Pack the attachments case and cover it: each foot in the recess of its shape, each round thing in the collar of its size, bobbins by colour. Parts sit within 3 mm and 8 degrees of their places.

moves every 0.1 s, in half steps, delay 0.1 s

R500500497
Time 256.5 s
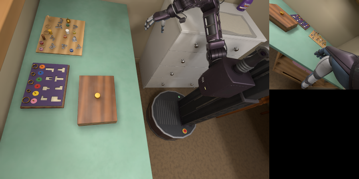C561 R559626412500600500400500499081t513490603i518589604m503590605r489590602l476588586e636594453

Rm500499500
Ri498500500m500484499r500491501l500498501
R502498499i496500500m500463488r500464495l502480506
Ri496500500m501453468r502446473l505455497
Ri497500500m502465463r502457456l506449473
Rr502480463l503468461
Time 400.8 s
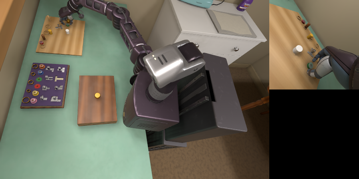C561 R430669439495598517404500473016t513519604i513560605m506536562r492534556l482533550e510617407

hold
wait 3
Rt500504500i500495500
hold
R502488496t500504500i500495500
R500476490500502500500t500504500i500495500
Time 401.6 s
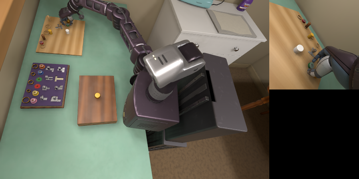C561 R430669439495598517404500473012t513522604i513556605m506536562r492534556l482533550e511618407

R498466467i500495500
R495464439500504500500t500503500i501495500
R494466410500508500500t500504500i501495500
R493472391500510500500t500504500i501495500
R491480383500512500500t500504500i500495500
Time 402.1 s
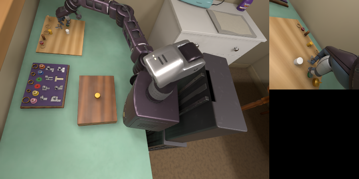C561 R429662428496598517403500476004t513526604i514549605m506537562r492534556l482533550e516614409

R489484379498512501500t500504500i500495500e499482498
R490488381497512500500t500504500i501495499
R489490379497512500500t500504500i501497499
R491492378499512498500t499504500
R489494379500512500500t500505500i500499500
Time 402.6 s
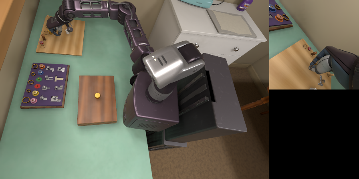C561 R426658400497598517401500486000t513532605i514543605m506537563r492534556l482533550e515610409

R490496381500512500500t500503499i500497499m500500499
R489496379500512500500t500504498i500495498m500500498r500500498l500500499
R491498378499512498500t501504498i501494498m500500497l500500498e436480463
R491500378497512500500r500500498
R489502379500512500500m500500498r500500498l500500498
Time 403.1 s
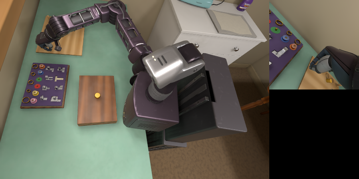C561 R423658370499598518400500496000t512534604i514543605m506537561r492534554l482533549e502607402

R490504381500512500500t500504499r500501498e425486438
R491506385500512500500e428470429
R492508394500510500500e438458424
R494510418500506500500m500500499e452468434
R496512444
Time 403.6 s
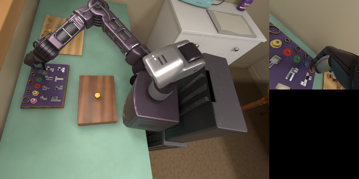C561 R421659341501598518400500506000t512533604i514542605m506537559r492534552l482533547e484601386

R498512470
R501512487
Ri500496499
hold
hold
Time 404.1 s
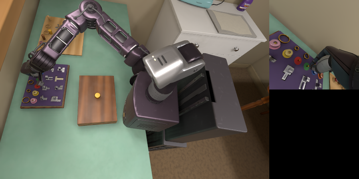C561 R420662334502598518400500507000t512534604i514543605m506537558r492534552l482533547e479600379

R502500499
hold
hold
Ri501497499
hold
Rt501504499
hold
Rt500504498
Ri500499499m500500501
Rr500500501l500500501
Ri500498499
Ri500499500
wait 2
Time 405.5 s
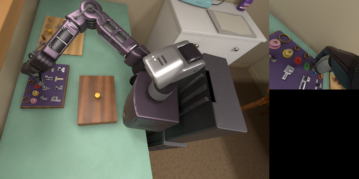C561 R420662334502598517400500507000t512532604i515541605m506537559r492534553l482533548e479600380

Rr500500499l501500499
Ri501498499
Rm500500499
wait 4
Rm500500501
R500494497t501504499
R500486497i500500499e503482498
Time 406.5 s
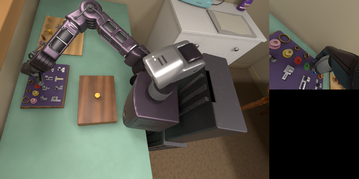C561 R420662334502598517400500507000t512533604i515541605m506537558r492534552l483533547e479600380

R503480498e505476496
R503478498t500504499e505474496
R502484499i500501500l500500501e503484498
Re502490499
Rr500500501
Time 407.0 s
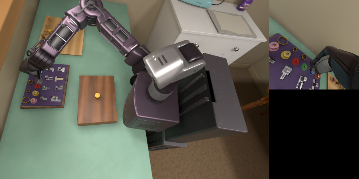C561 R420658334502598517400500507000t512532604i515541605m506537559r492534552l482533547e480596379

Rt500503499
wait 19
Rt500504499
hold
hold
R503492498
R503482498
R500478497
R500480497m500500501
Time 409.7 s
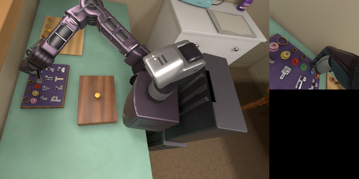C561 R420657334502598517400500507000t512532604i515541605m506537559r492534553l482533548e480595379

R502486499
hold
R502498499
hold
hold
Rt500503499
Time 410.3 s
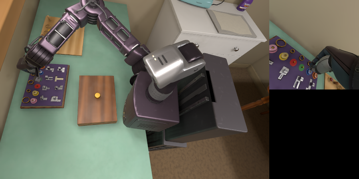C561 R420654334502598517400500507000t512532604i515541605m506537560r492534553l482533548e481594379

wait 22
R502490499
R502480499t501504499
R500476497
R500480497
hold
R503496498
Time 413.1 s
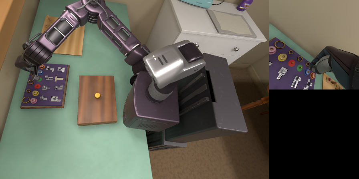C561 R420651334502598517400500507000t512532604i515541605m506537560r492534553l482533548e481592379

hold
hold
hold
hold
Rt500503499
hold
hold
hold
hold
hold
Rm500500499
hold
hold
hold
hold
hold
hold
hold
hold
hold
hold
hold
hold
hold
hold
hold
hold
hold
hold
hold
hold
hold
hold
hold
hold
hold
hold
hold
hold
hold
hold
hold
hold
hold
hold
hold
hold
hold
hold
Rt500504499
hold
hold
hold
hold
Rm500500501
Rt501503499
hold
hold
hold
hold
Rm500500499
hold
hold
hold
hold
Rr500500499
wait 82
Ri500501500
hold
hold
hold
hold
hold
hold
hold
hold
hold
hold
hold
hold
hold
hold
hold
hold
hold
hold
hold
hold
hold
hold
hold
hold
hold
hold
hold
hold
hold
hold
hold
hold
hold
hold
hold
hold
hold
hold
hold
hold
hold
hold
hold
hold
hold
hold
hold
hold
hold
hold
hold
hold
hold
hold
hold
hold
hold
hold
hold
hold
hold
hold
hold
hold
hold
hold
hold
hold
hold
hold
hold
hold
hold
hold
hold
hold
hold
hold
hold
Ri500502500
hold
hold
Ri500501500
hold
Rl500500499
hold
hold
hold
hold
hold
hold
hold
R503496498
R513490493499500498500t500501499i500503500l500500501e508480497
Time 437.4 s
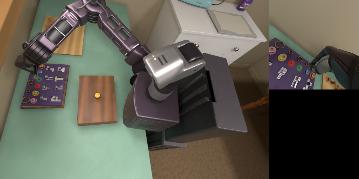C561 R420650334502598517400500507000t512532604i515541605m506537559r492534552l482533547e481592379

R528484487496498498500t500496499i499509501m500500502r500500502e516468501
R552488477493492493500t500490500i499517502m500500503r500499502e520472508
R572500470489488488500t500490500i498516501r500499502l500500501e520486518
R581524466487486485500r500500502l500500501
R579544465485486483500t500498500i498504498l500500501
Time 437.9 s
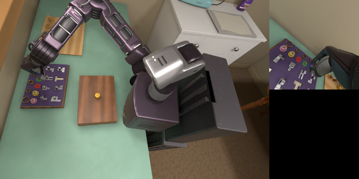C561 R429649330505599513400505502008t512524604i514553608m506537561r492533554l482533548e485587380

R560560474488488484500i499501499l500500502
R537562483491490487500
R519552491494494492500i500499500m499500501
R506536495t501501501
R502522499
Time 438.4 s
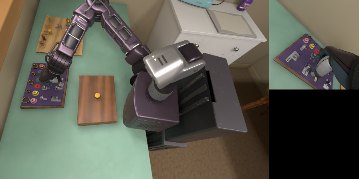C561 R442662324515599505402516492012t512522604i513556606m506537562r492534555l482533550e484594384

R502514499
R502506499t500501500
hold
hold
hold
